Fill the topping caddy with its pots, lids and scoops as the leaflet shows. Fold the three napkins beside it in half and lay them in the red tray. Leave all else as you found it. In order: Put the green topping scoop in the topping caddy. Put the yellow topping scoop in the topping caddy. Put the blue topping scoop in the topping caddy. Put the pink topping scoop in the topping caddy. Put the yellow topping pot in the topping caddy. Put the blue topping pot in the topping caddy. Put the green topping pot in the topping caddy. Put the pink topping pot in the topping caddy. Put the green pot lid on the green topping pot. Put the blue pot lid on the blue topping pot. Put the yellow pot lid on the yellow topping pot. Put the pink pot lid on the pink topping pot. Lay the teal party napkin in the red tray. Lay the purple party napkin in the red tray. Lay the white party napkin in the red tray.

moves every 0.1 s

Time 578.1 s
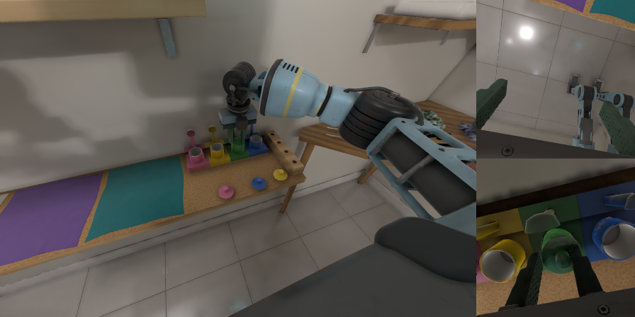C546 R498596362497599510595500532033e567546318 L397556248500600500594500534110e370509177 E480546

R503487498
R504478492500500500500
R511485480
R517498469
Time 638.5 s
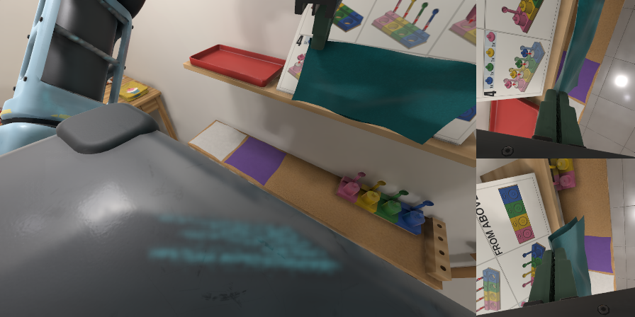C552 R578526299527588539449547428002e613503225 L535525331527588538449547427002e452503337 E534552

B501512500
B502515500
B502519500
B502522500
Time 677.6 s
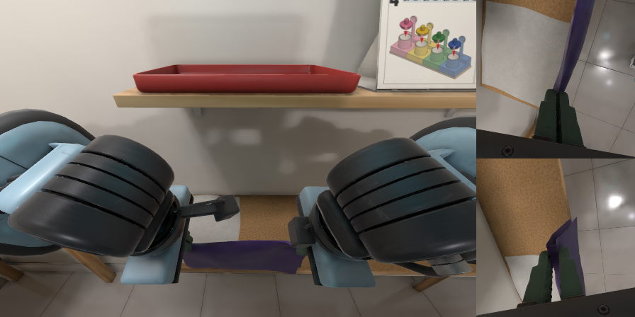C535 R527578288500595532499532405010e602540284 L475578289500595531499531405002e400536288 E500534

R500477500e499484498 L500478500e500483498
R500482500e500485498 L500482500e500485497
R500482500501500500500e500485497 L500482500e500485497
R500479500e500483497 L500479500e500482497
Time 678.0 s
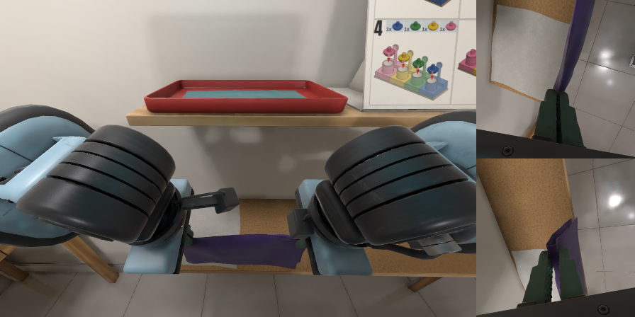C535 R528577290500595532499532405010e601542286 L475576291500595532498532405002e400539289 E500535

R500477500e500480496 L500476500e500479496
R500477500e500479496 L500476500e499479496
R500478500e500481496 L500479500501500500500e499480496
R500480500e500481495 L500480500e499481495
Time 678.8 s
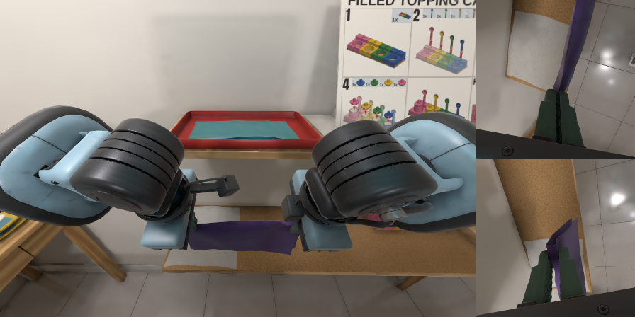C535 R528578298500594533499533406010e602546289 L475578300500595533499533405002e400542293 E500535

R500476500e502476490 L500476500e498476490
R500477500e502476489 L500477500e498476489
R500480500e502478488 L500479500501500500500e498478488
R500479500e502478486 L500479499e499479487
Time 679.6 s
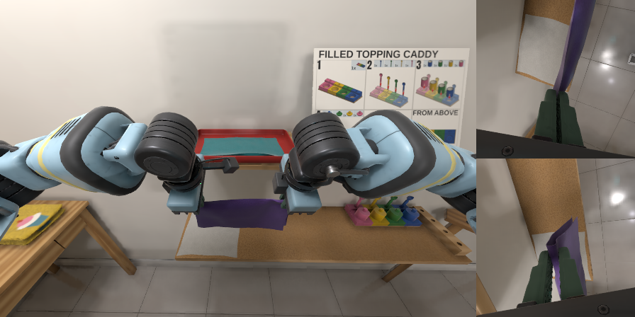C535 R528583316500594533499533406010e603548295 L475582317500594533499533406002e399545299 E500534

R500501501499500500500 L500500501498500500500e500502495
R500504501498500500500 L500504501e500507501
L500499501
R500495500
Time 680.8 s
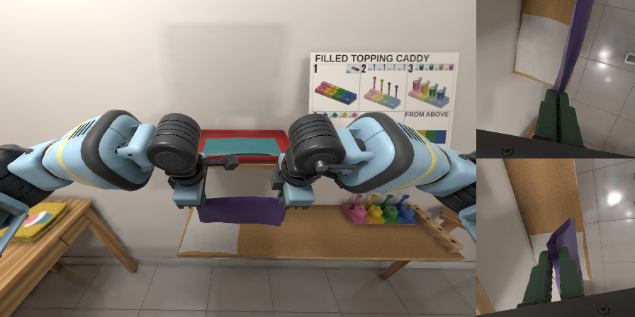C535 R528585321500595531499531405010e603550298 L475585322500595531499531405002e399549302 E500534

hold
R500494500501500500500 L500494500e499493499
R500489500e501488499 L500489500501500500500e499486499
R500482499502500500500e501478498 L500482500502500500500e498479497
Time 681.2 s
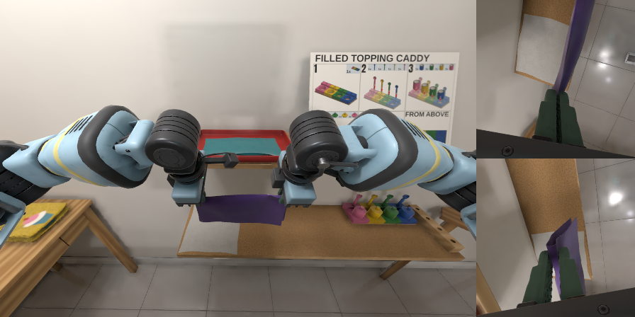C535 R528583321500595532499532405010e603548298 L475583322500595531498531405002e399546302 E500534

R500478500502500500500e502472496 L500478500502500500500e499480498
R500471500503500500500e501468495 L500471500503499500500e500476496
R500468500503500500500e500472495 L500469500503499500500e500470494
R500466500503500500500e500470493 L500466500504500500500e500470493
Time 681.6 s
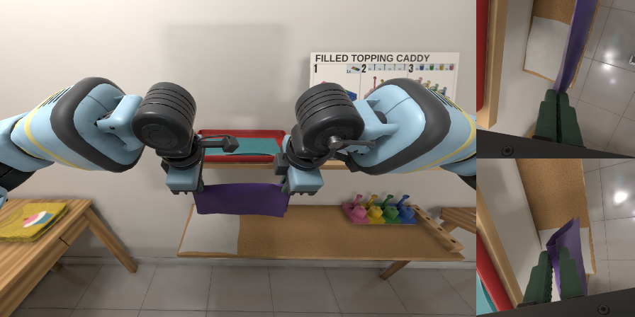C535 R528574321500594535499535406010e603536296 L475573322500594534499534406002e399535300 E500534

R500466500503500500500e499470492 L500466500503500500500e501475493
R500466500503500500500e498476493 L500466500503500500500e501472491
R500466500503500500500e498475491 L500466501503500500500e501471489
R500466500503500500500e499472489 L500466501504500500500e501476491
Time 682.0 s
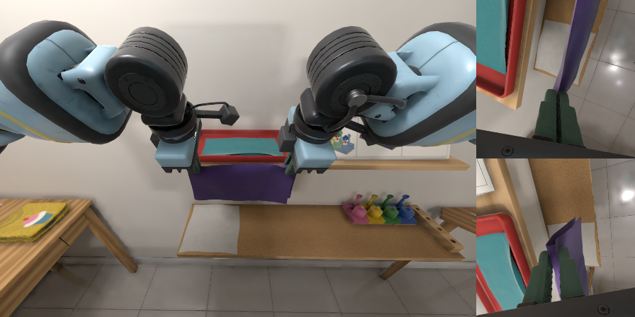C535 R528558321500592539499539408010e603524293 L475557322500592539499539408002e399523297 E500535

R500465500503500500500e498475490 L500466500504500500500e502476490
R500467500503500500500e497482493 L500467500503500500500e502474487
R500466500504500500500e497478489 L501465501503500499500e502476487
R500466501504500500500e497474486 L501466501504500500500
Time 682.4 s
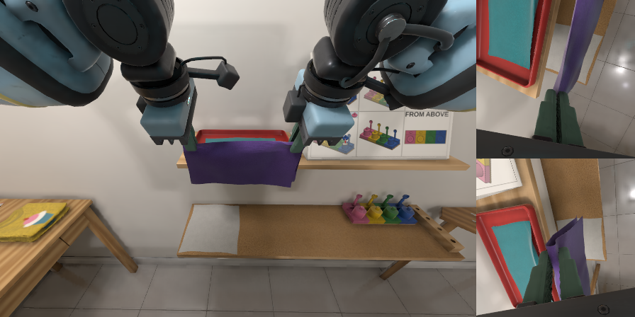C535 R528543321500590544499544410010e601514288 L475542323501590543499543410002e400513292 E500534

R500467503503500500500e496479489 L500468502503500500500e504481490
R500471510503500500500e494487495 L500471510503500500500e504480488
R500477519 L500476520e505486492
R500489528 L500489528501500500500
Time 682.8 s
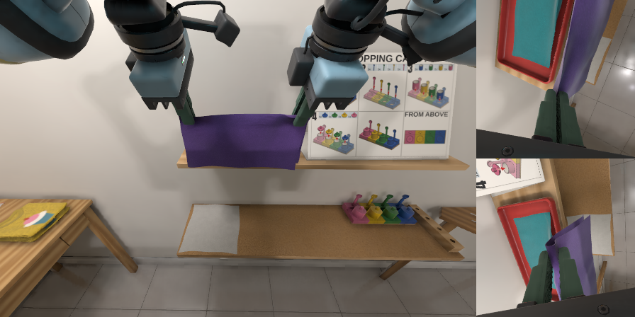C535 R528531326500588547499547412010e599508286 L475530327501588547499547412002e402506289 E500534

R500495533 L500496533
R500499535 L500499535
R500498534 L500498533
R501498532 L500498532
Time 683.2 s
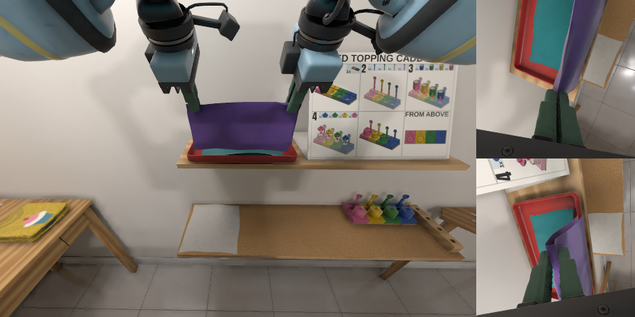C535 R528529340500588547499547412010e595510289 L475529341501588547499547412002e406508291 E500535

R500499532501500500500 L500498533
R500499534 L500499534e512502506
R500500534 L500500534e513501506
R500501533 L500500533e514503507
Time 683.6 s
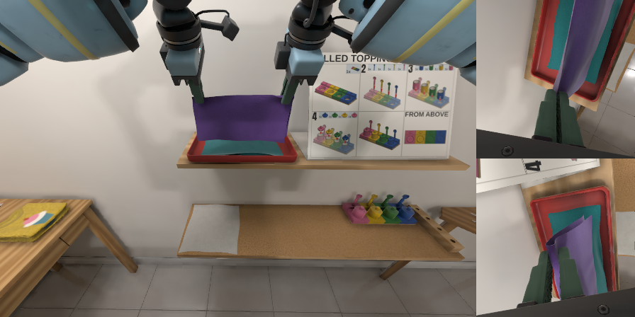C535 R528529354500588547499547412010e590511293 L475529355501588547499547412002e412509294 E500534

R500501533 L500501533e516504508
R500501533 L500501533
R500504532 L500505533
R500505533 L501506533
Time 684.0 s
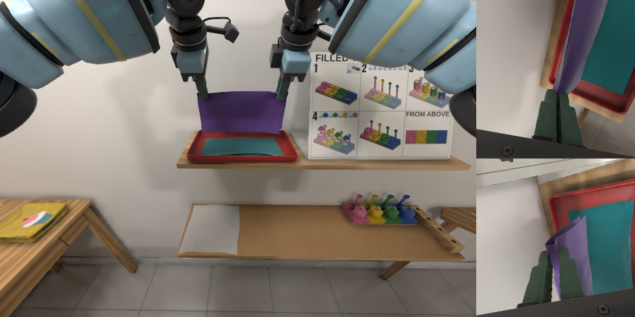C535 R528530368500588547499547412010e582513296 L475530369500588547499547412002e420511298 E500534

R500507531 L501506531
R500512523 L500512523
R500517512 L500517512
R500517504 L500516504
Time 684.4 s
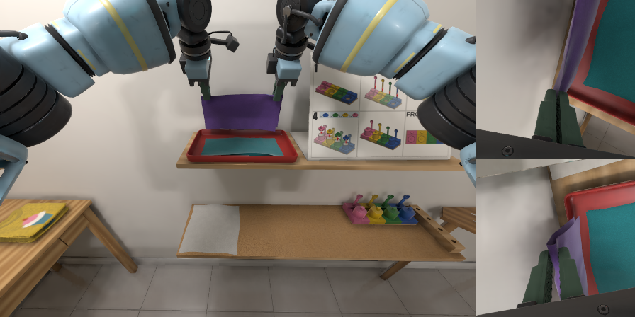C535 R528535378501588547499547412010e577516299 L476535379500588547499547412002e426515301 E500534

R500512501 L500512501
R500506500 L500506500
hold
hold
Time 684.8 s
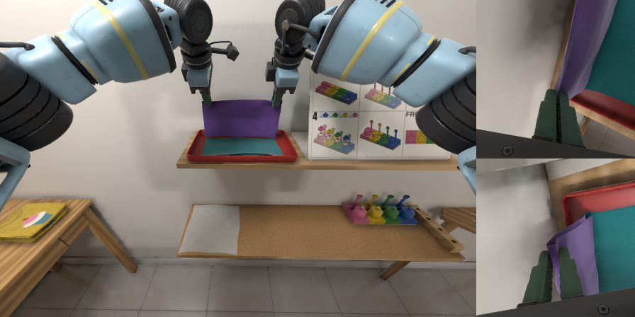C535 R529539378500588548499548412010e578518300 L476538379500588547499547412002e424516301 E500534

hold
hold
hold
hold
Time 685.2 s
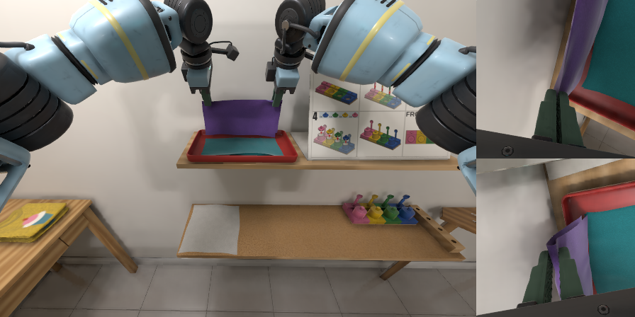C535 R529539378500588548499548412010e578518300 L476538379500588547499547412002e424516301 E500534

hold
hold
hold
hold
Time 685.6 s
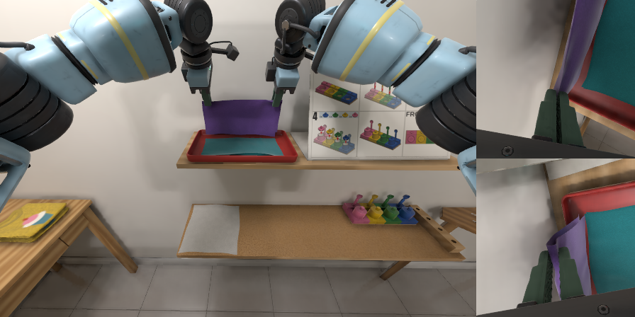C535 R528539378500588548499548412010e578518300 L476538379500588547499547412002e424516301 E500534

hold
hold
hold
hold
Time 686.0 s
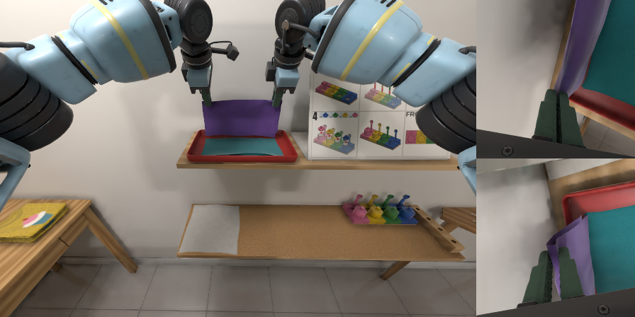C535 R528539378500588548499548412010e578518300 L476538379500588547499547412002e424516301 E500534

hold
hold
R500502499 L500502500
R499504499 L500504499
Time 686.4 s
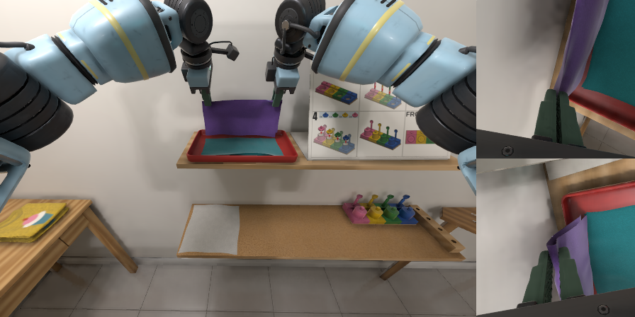C535 R528539378500588548499548412010e579518300 L476538379500588547499547412002e424516301 E500534

R500506498499500500500 L500506498
R500507497 L500507497
R500508494 L499508494
R500508492501500500500 L499508491501500500500
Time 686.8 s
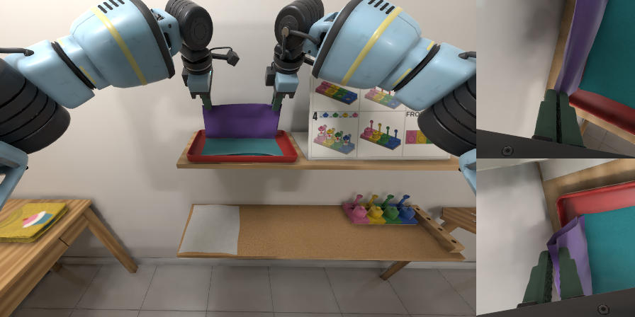C535 R528542376500588547499547412010e580519300 L476541378500588547499547412002e422518302 E500534

R500507490 L500507490
R500507490501500500500 L500507490501500500500
R500508491501500500500 L500507491501500500500
R500509492501500500500 L500508492502500500500
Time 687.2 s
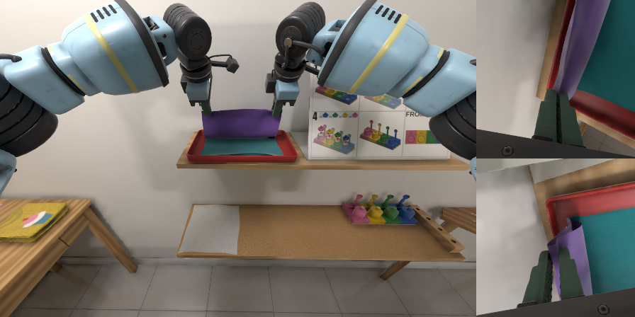C535 R528544373500587549499549413010e585520299 L476544374500587549499549413002e417519301 E500534

R500508492501500500500e510500496 L500508492
R500508491502500500500 L500508491501500499500
R500507491 L500508491502500500500
R500509492501500500500 L500509492502500500500
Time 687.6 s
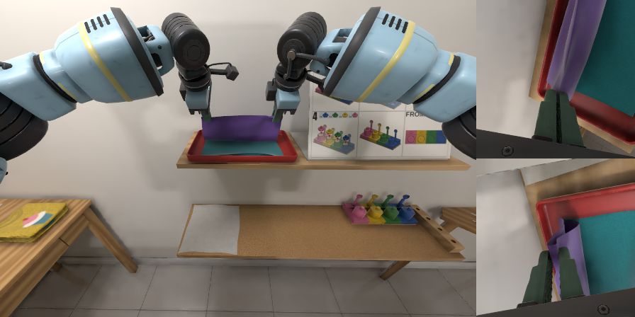C535 R528548369500586551499551414010e589521298 L476548370501586551499551414002e412520301 E500534

R500507494501500500500 L500507493
R500506494501500500500 L500506494501500500500
R500504495501500500500 L500504495
R500503496 L500503497
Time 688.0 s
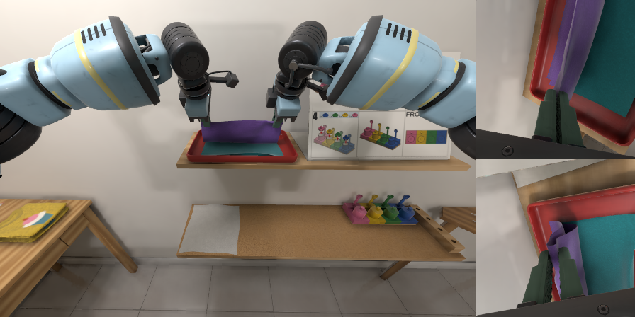C535 R528551366500585552499552415010e592522297 L476551367501585553500553415002e410521300 E500534

hold
L500501500
hold
hold
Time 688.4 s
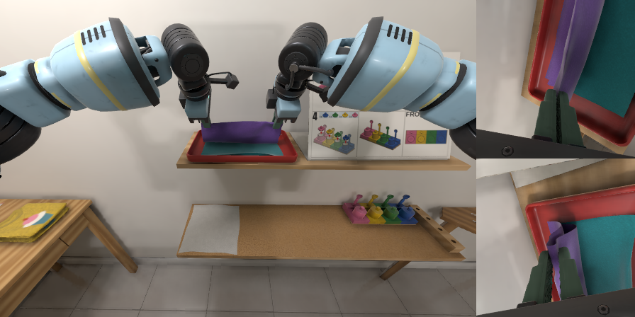C535 R528551366500585552499552415010e592522297 L476551367501585553500553415002e410522300 E500534

R500501499501500500500 L500501498501500500500
R500503497 L500502497
R500504495501500500500 L500504495501500500500
R500505494501500500500 L500506494501500500500
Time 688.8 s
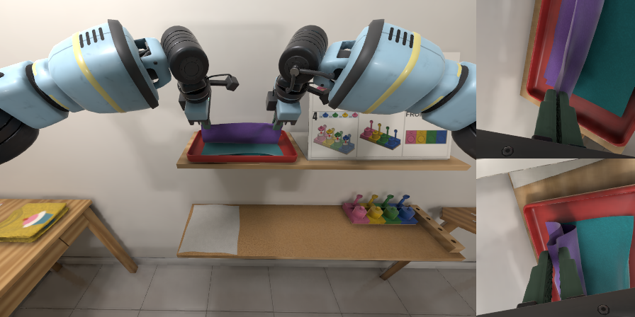C535 R528552364500584554499554416010e593522297 L476552366501584554500554416002e408522300 E500534

R500507493502500500500 L500507492502500500500
R501508492 L500508491
R501508491502500500500 L500508491501500500500
R500508491 L500508491502500500500
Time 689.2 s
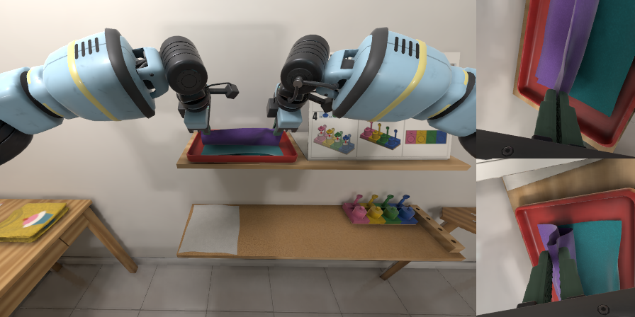C535 R528555361500583556499556417010e596523296 L476555362501583556500556417002e406523299 E500534

R500509491501500500500 L500508491
R500508491502500500500 L499508491501500500500
R500508491 L500508490501500501500
R500508490 L500508490
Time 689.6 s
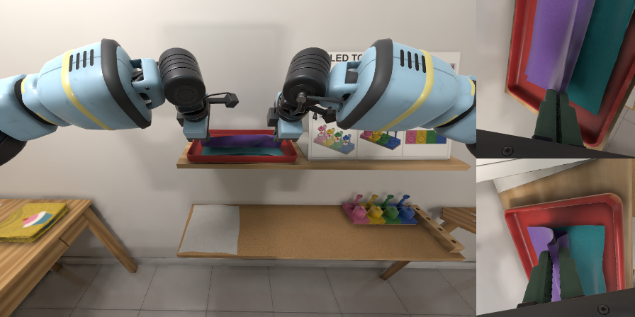C535 R528559357500582558499558418010e598525295 L476559358500582558499558418002e403524299 E500534

R500508490501500500500 L500508491501500500500
R500508491 L500508491
R500508492 L500507491501500500500
R500506493 L500506493e497498498
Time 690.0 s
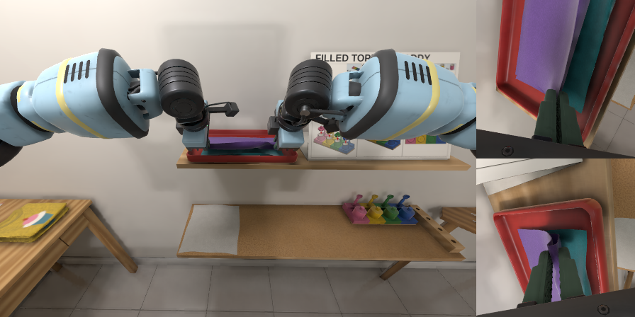C535 R528562354500581559499559419010e600526295 L475561355501581559499559419002e402525299 E500534

R500505495 L500505495
R500503497 L500503496
hold
R500500499
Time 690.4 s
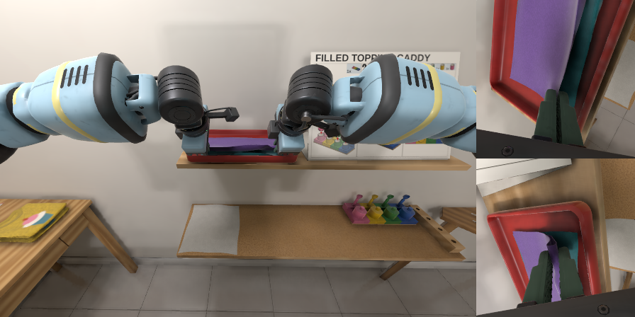C535 R528564352500581559499559419010e601526294 L475563352500581559499559419002e401525298 E500534

R500500499501500500500
R500500500
hold
R500500500500500500510 L500500500500500500512
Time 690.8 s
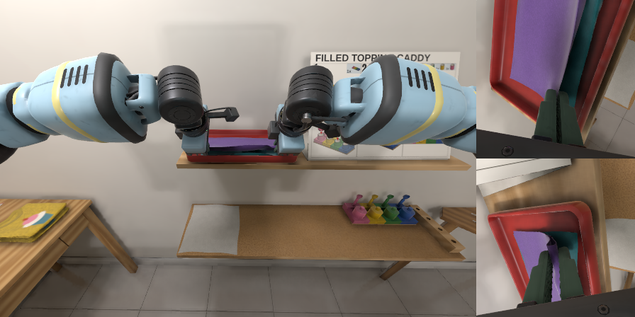C535 R528564351500580559499559420010e601527294 L475563352500581559499559419002e401525298 E500534

R500500500500500500509
hold
R500500500
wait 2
R500498498499500500500 L500497499
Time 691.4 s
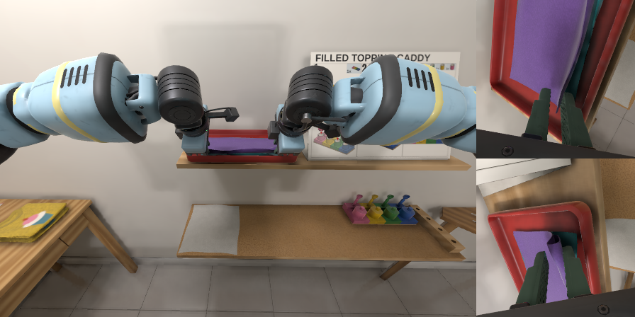C535 R528564351500580560499560420019e601527294 L475563352500581559499559419014e401525298 E500534

R500495496 L500494497
R500490494 L500491494
R500488492499500499500 L500489492499500500500
R500486490498500500500 L500486490498500500500
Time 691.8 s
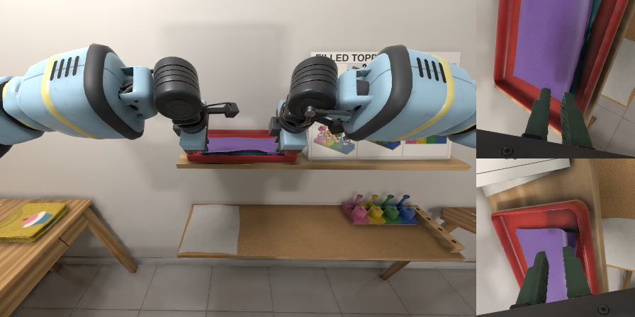C535 R528560349501581558499558419019e601525294 L475560350500581559499559419014e401523297 E500534

R500486488498500500500 L500485488498500500500
R500489484497500500500 L500489484497500500500
R500492480496500500500 L500493480496500500500
R500495479495500500500e502492495 L499495479495500500500
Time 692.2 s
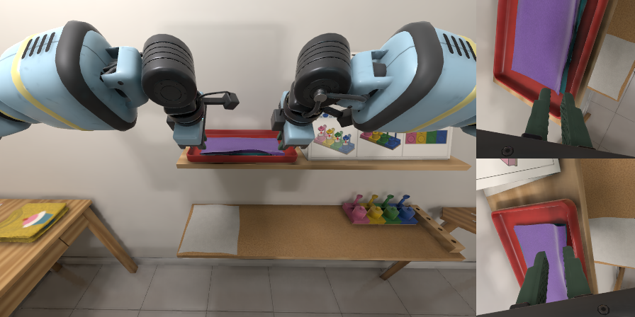C535 R528556344500583556499556417019e601522292 L475555345500583556499556417014e400520296 E500534

R500496478495500500500 L500496479495500500500
R500497478495500500500 L500497479496500500500
R500497478495500500500 L500497478496500500500
R500496479496500500500 L500496478495500500500
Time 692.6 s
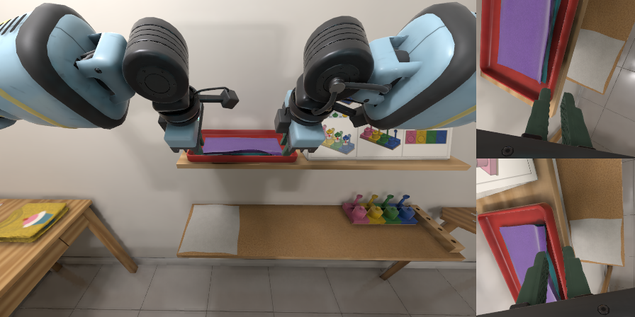C535 R528554333500587549499549413019e602519290 L475553334501587550499550413014e399519294 E500534

R500496479496500499500 L500497479495500500500e499493496
R500498481496500499500 L500497481496500500500
R500498484496500500500 L500497484496500500500
R500498488497500500500 L500498488497500500500
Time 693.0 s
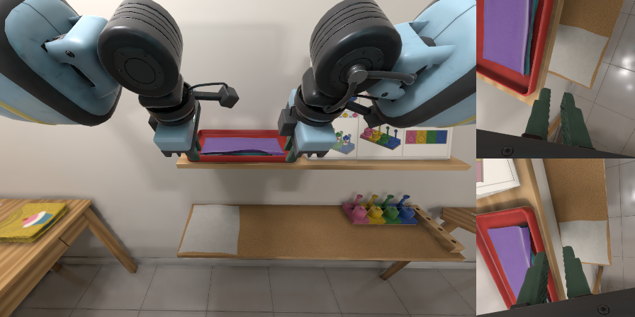C535 R528552325501590544500544410019e603517289 L475552326501590544499544410014e399516293 E500534

R500499492498500500500 L500499492498500500500
R500499495 L500500496
hold
R500500500 L500500500
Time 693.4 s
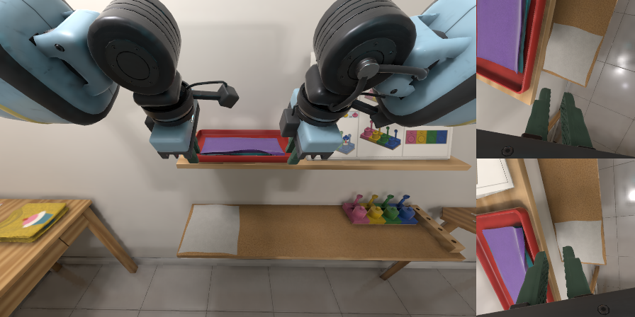C535 R528552322501591542500542409019e603517289 L475551324501591543499543409014e399516293 E500534

hold
R500501500499500500525 L500501500500500500530
R500507500 L500507499499500500500
R500514499498500500500 L500514499498500500500
R500524499497500500500 L500523498497500500500
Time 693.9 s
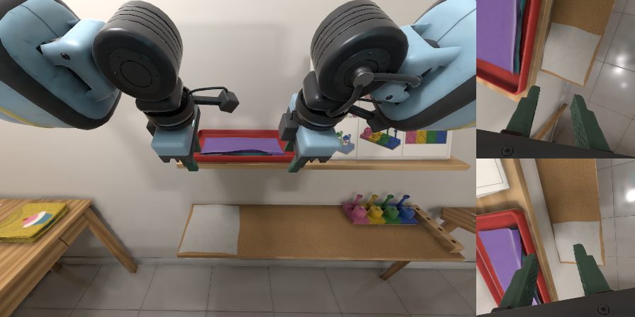C535 R528555322501591541499541409044e603518290 L475554324501591541499541409044e399517294 E500534

R500531498496500500500 L500531497496500500500
R500539497495500500500e503516505 L500539497494500500500
R500544496494500500500e503518505 L500544497494500500500
R499547496493500501500e502521507 L500547495493500500500
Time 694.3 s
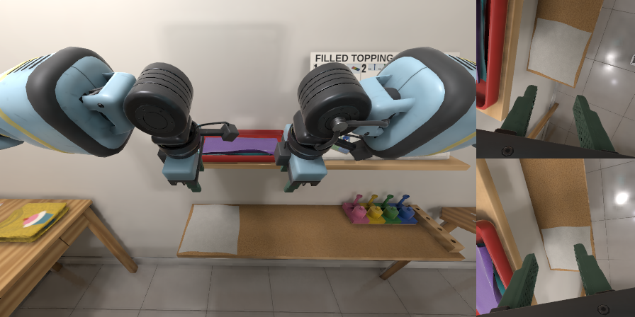C535 R528571321501594534499534406044e604525292 L475570323501594535499535406044e398525297 E500535

R499547496493500501500 L500546495493500500500
R500541497495500500500 L500540496494500500500e500519506
R500533497496500500500 L500533497496500500500
R500525497496500500500 L500526497497500500500
